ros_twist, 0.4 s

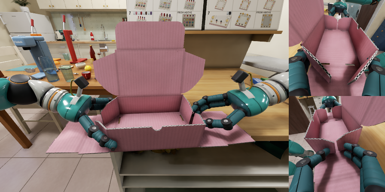R 436 -158 859, 4 87 -49, 99 -8 -6, 35, tips 0 -26 145, 12 26 147, -12 26 146. L 430 70 853, 0 -91 -41, -100 -3 5, 126, tips 0 83 141, 12 -71 147, -12 -72 147. Base. Head 0 30. Camera 198 0 1065, 87 0 -50, 0 -100 0

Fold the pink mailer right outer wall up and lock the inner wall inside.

right_twist: {linear: {x: -0.001, y: 0.024, z: -0.001}, angular: {x: 0.00, y: 0.00, z: 0.00}}
right_gripper: {position: 0.036}
right_thumb: {thumb_x: 0.000, thumb_y: 0.000, thumb_z: 0.000}
right_index: {index_x: 0.000, index_y: 0.000, index_z: 0.000}
right_middle: {middle_x: 0.000, middle_y: 0.000, middle_z: 0.000}
left_twist: {linear: {x: 0.000, y: 0.000, z: 0.000}, angular: {x: 0.00, y: 0.00, z: 0.00}}
left_gripper: {position: 0.122}
left_thumb: {thumb_x: 0.000, thumb_y: 0.004, thumb_z: -0.001}
left_index: {index_x: 0.000, index_y: 0.000, index_z: 0.000}
left_middle: {middle_x: 0.000, middle_y: 0.000, middle_z: 0.000}
cmd_vel: {linear: {x: 0.000, y: 0.000}, angular: {z: 0.000}}
head: {pan: 0.00, tilt: 0.00}
